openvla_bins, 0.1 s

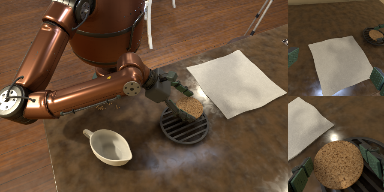R 162 33 750, 77 44 46, -8 79 -61, 98. L 460 -389 798, -7 100 -3, -99 -6 14, 138. Camera 679, -1 -62 -78

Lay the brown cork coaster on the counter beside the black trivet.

133 143 118 128 137 139 158 128 128 128 128 128 128 255
